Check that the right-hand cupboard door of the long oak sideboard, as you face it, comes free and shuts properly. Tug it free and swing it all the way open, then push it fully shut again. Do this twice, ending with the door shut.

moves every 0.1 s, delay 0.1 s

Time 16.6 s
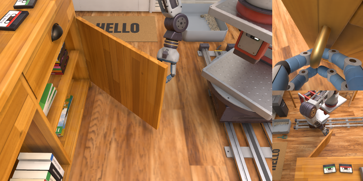C549 R527670409479583448408500538000t518495645i518509646m482506645r482493646e512531465

R458500458499509501500
R457500460499510501500
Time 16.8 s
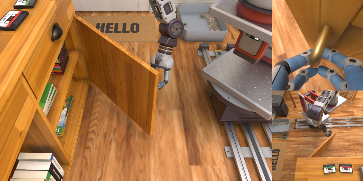C549 R518670400476583449410501543000t518495645i518509646m482506645r482493646e503531450

R455500462499511502500
R454500464498511502500
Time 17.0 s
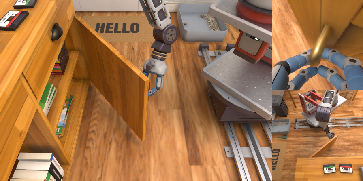C549 R509670392472582451413500549000t518495645i518509646m482506645r482493646e497530436

R452501466498512502500
R451501468499513501500
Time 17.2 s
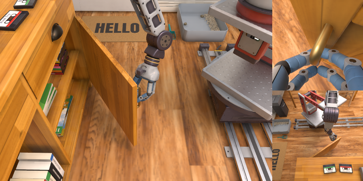C549 R500670385468581452417500556000t518495645i518509646m482506645r482493646e494529422

R450500470499513501500
R449500473499514501500
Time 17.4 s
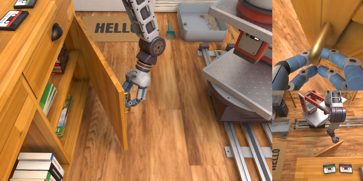C549 R490671379463581454423500563000t518495645i518509646m482506645r482493646e492528411

R447500476499515502500
R446500477499516502500
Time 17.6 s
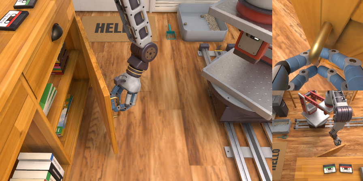C549 R479671374458580457429501571000t518495645i518509646m482506645r482493646e492527402

R445500480499516502500
R444500482500517501500
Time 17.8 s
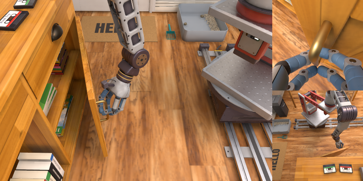C549 R468671369453579462437500578000t518495645i518508646m482506645r482493646e492527394

R445500486500517501500
R447500488500517502500
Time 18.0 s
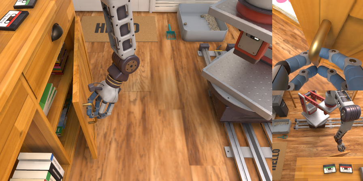C549 R456671366448579467447500585000t518495645i518508646m482506645r482493646e492527389

R453500492500516502500
R461500493500514501500
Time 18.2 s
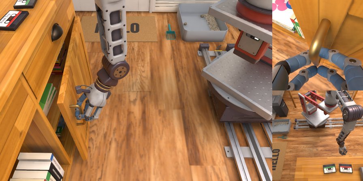C549 R445671365444578473457500590000t518495645i518508646m482506645r482493646e493528384

R471500496500511501500
R481501498500507501500
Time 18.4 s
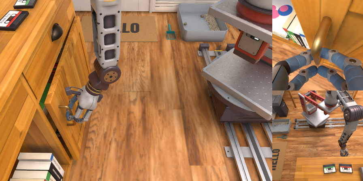C549 R438671363441578478466500594000t519495645i518508646m482506645r482493646e494529381

R490500500500504501500
R495499500r500505498
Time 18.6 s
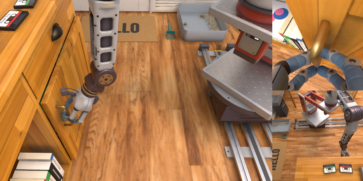C549 R435671363440578481469500595000t519495645i518508646m482506645r482492646e494530380

Rr500509496
Rm500497499r500513494
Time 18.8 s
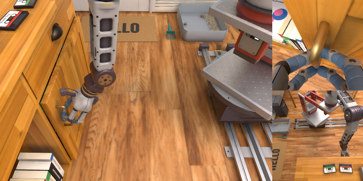C549 R435671363440578481471500596000t519495645i518508646m482506645r482492646e494530379

Rm500495499r500516492
R498499501m500494498r500518491
R503499501500497501500m500493498
R511499502500495500500m500492497
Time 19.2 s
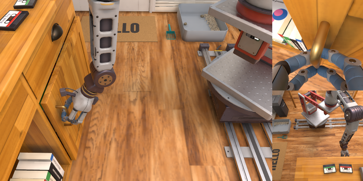C549 R435671363440578481470500596000t519495645i518508646m482506645r482492646e494530379

R524499504501491500500
R535499506501488499500m500498499r500501500
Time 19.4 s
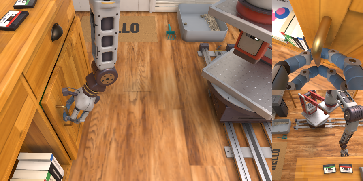C549 R437671364441578479467500594000t519494645i518508646m482507646r482496644e494530380

R547500509501485499500t500503499i500495498m500497498
R554500512500482499500t499504499r500499500
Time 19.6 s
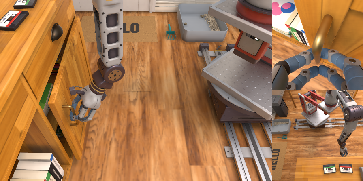C549 R445671365444578474458500591000t519494645i518507645m482508646r482495645e493528382

R559500515500481499500t499506498i500497499r500501499
R558500517500482498500
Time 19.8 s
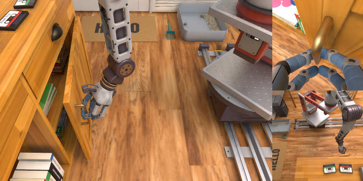C549 R456671367448579468447499585000t518494646i518506645m482507646r482494645e493527385

R557500520501483498500t500508496i500498499
R556500522501483498500t500505498
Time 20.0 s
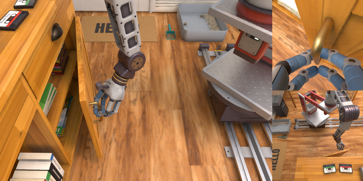C549 R468671370453580462437500578000t518495646i518507646m482507645r482494645e492527391

R556499525500484499500t500503498
R554499527500485499500
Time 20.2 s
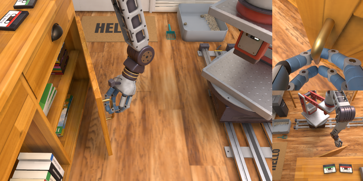C549 R479671374458580458429499570000t518495645i518508646m482507645r482494645e492527397

R553499530501486499500t500501499
R551500532501486498500
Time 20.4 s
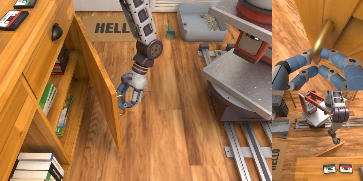C549 R490670379462581455423499563000t518495645i518508646m482507645r482494645e492528407

R550500535501487498500
R548500537500488499500
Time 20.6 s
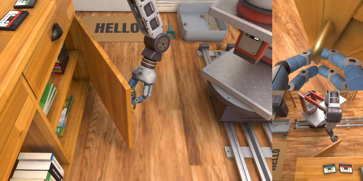C549 R500671386467581452417499556000t518494645i518507645m482507645r482494645e493529417

R546499539500490499500
R544499540501490499500
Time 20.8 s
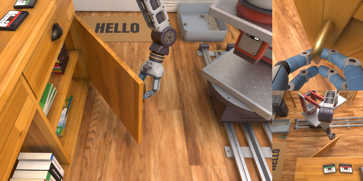C549 R510670393471582450413500549000t518494645i518507645m482507645r482494645e496530431

R541500542501491499500
R540500544501492499500
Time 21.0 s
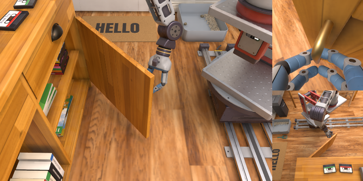C549 R519670401475582449410499543000t518494645i518507645m482507645r482494645e501531445

R537500547501493499500
R535500549501493499500
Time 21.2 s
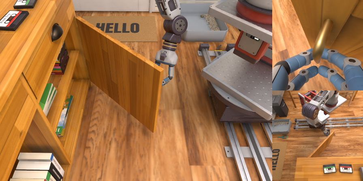C549 R528670410478582448408499539000t518494645i518507645m482507645r482494645e509532460

R532500551500494499500
R530500552500495499500
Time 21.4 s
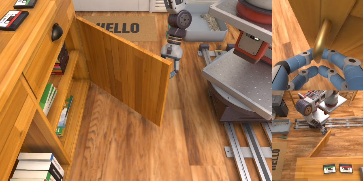C549 R535670420480583447406499534000t518494645i518507645m482507645r482494645e520531474

R527500554501496499500
R525501556501496499500
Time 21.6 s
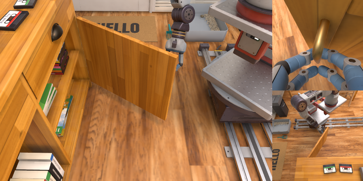C549 R541670430482582446405500531000t518494645i518507645m482507645r482494645e532529485

R522501557
R519501558500498500500
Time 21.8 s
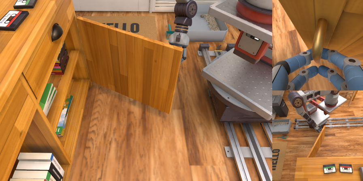C549 R546670441483583446404500529000t518494645i518507645m482507645r482494645e543527493

R516500559
R514501559
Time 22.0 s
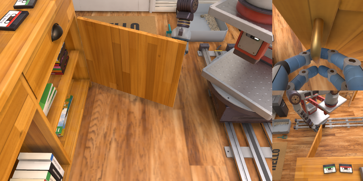C549 R550670452483582446404499528000t518494646i518507645m482507645r482494645e553526498

R512501560500501499500
R509500560
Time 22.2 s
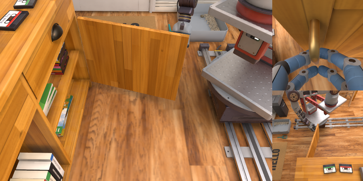C549 R553670464484582446404499528000t518494645i518507645m482507645r482494645e560524501

R507500560499502500500
R504501560499503500500
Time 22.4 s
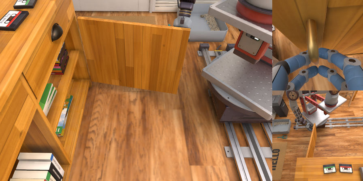C549 R555670476483582445404500529000t518494645i518507645m482507645r482494645e566525503

R501501560499504500500
R498500559499504500500
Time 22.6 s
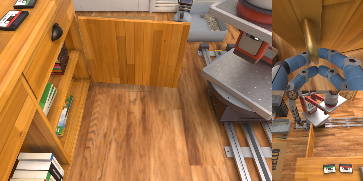C549 R556671488482581445405500531000t518494645i518507645m482507645r482494645e571526504

R495500557499505501500
R494501553499506501500
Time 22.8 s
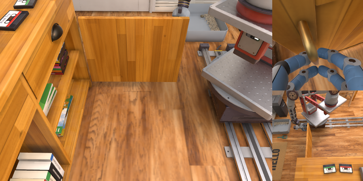C549 R556670500480581445406500534000t518494645i518507645m482507645r482494645e574529505

R493501545499505501500
R494501536500504500500
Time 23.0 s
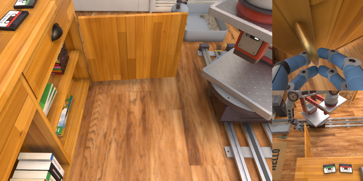C549 R555670511477580445407500538000t518494645i518507645m482507645r482494645e576533506

R495501524500504500500
R496500516
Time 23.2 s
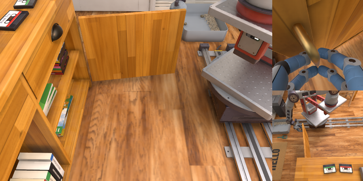C549 R554671518476580445408500540000t518494645i518507645m482507645r482494645e577538506

R498500507
Rt500505498
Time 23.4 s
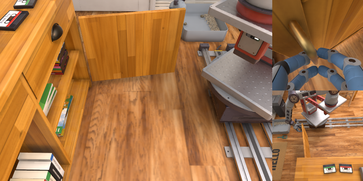C549 R553671520475580445409500541000t519492646i518506645m482507645r482494645e577540506

Rt500510496
Rt499514494
Rt498517492
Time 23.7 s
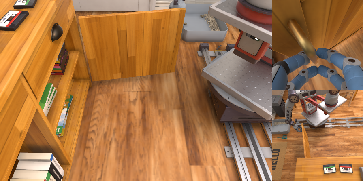C549 R553671520475580445409500541000t519492646i518506645m482507645r482494645e577540506

R500500498t498519490
R502499489501498500500t498520489
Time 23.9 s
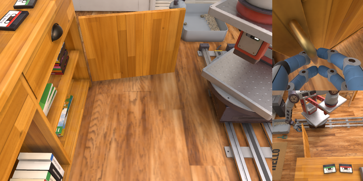C549 R553671519475580445409500541000t519493646i518506645m482507645r482494645e577540506

R504499476501496500500t498519488
R506499462501495500500t500508495
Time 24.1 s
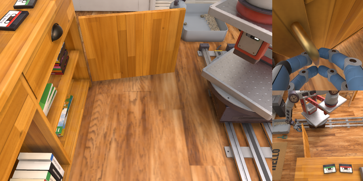C549 R553671518475580446409500541000t518499644i518510646m482507645r482494645e577538506

R507500452501495499500t501498501m500495498r500503499
R506500445501495499500t502494503m500493497r500505498
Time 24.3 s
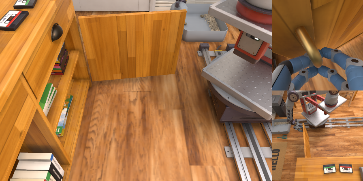C549 R555671511477581445407499538000t517503641i518513647m482507645r482493645e576534506

R503499442500495499500t501495502m500491495r500508497
R501499441500495500500m500489495r500510496
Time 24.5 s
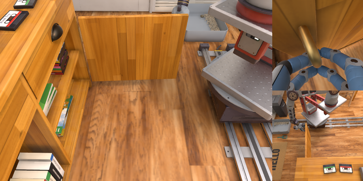C549 R556671500480581446406500535000t518499644i518511647m482506645r482493645e575530506

R498499441501496500500m500489495r500513495
R496499441501496499500r500517492
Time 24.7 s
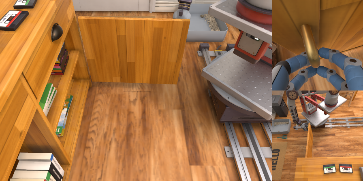C549 R556671488482581445405500531000t518496644i518509646m482505644r482492646e572527505

R493499441501497499500m500497499r500511495
R490500442m500499500r500506497
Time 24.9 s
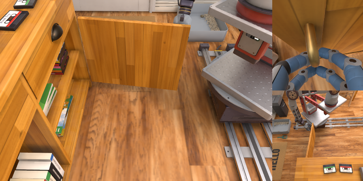C549 R555670476483582446404500529000t518496644i518509646m482503644r482492646e567525503

R488500442m500499500r500504498
R486500443500500500500m500499499r500503498
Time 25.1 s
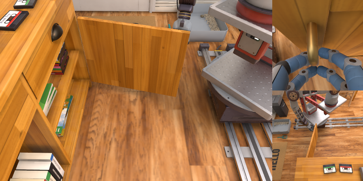C549 R553670464484583446404500528000t518496645i518509646m482505645r482493646e561524501

R483499443500501500500m500499499
R481499444
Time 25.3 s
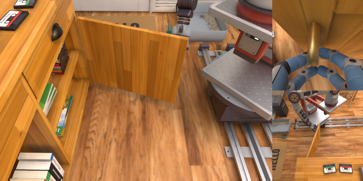C549 R550671453485583446404500528000t518496645i518509646m482506645r482493646e554525498

R479500446500502500500r500503499
R476500447500503500500
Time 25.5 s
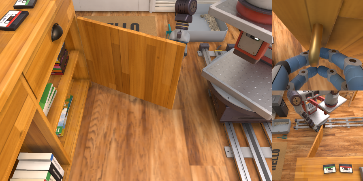C549 R546670442484583446404500528000t518496645i518509646m482506645r482493645e545526494

R472500449500505500500
R470500450500506501500
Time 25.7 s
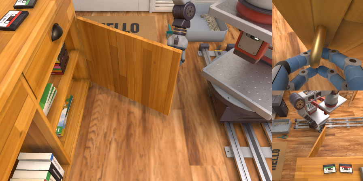C549 R541670431484583447405501530000t518496645i518509646m482506645r482493646e534528487

R468500451500506501500
R466500453499506501500
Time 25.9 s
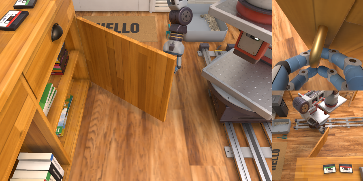C549 R535670421482583448406501533000t518496645i518509646m482506645r482493646e523530477

R463500454499507501500
R461500456499508501500
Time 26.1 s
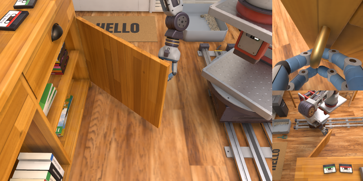C549 R528670411480583448407500537000t518496645i518509646m482506645r482493646e512531464

R459501458499509501500
R457500460498510502500
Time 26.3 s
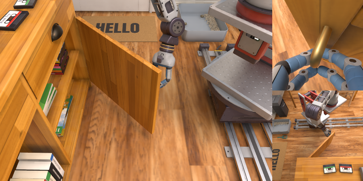C549 R521670402477583449409500542000t518496645i518509646m482506645r482493646e503531450

R455500462498511502500
R454500464499512501500
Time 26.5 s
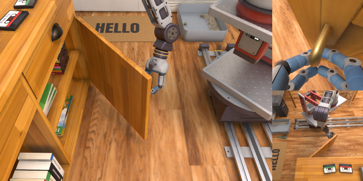C549 R512671394473582450412500547000t518496645i518509646m482506645r482493646e497530436

R452501466499512501500
R451500468499512501500
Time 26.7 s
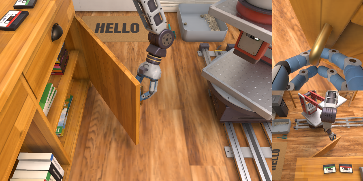C549 R502671387469582452416500554000t518496645i518509646m482506645r482493646e494529423

R450500471499513502500
R449500473499514502500
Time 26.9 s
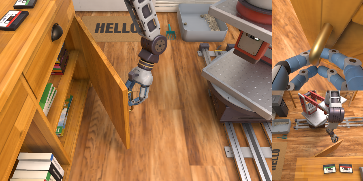C549 R492671380465581454421500561000t518496645i518509646m482506645r482493646e492528411

R447500475499515502500
R446500477499516501500
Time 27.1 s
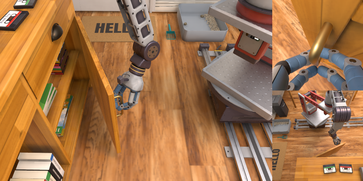C549 R482671375459580457427500568000t518496645i518509646m482506645r482493646e492527402

R445500480499516501500
R445500483499517502500
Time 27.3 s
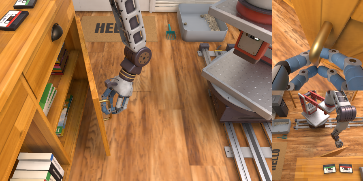C549 R471671371454580461435500576000t518496645i518509646m482506645r482493646e492526394

R445500486500517502500
R447501488500518502500
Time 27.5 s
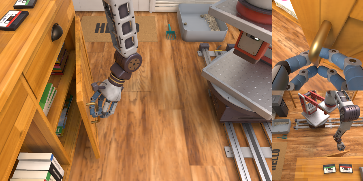C549 R459671367450579465444501583000t518495645i518509646m482506645r482493646e492527389

R452500491500516501500
R461500494500514501500
